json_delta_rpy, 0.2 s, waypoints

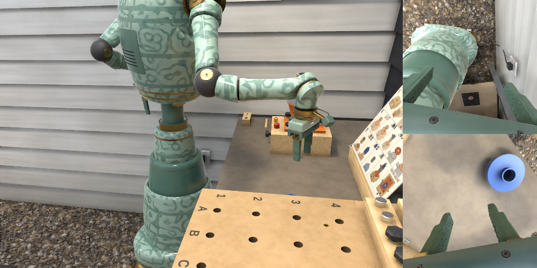R 110 -638 895, 1 0 -100, -97 -24 -1, 56. L 44 266 816, 6 -10 -99, 91 40 1, 110. Base. Camera -682 -1313 1395, 49 78 -39, 84 -55 -4

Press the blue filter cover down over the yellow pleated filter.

{"right": {"position": {"x": -77.5, "y": -42.6, "z": -58.9}, "rotation": {"roll": 0.3, "pitch": -0.2, "yaw": 0.0}}, "left": {"position": {"x": 0.5, "y": 0.0, "z": -0.4}, "rotation": {"roll": -0.3, "pitch": -0.3, "yaw": 0.2}}, "base": {"forward": -0.1, "left": -0.1, "turn_left": 0.0}}
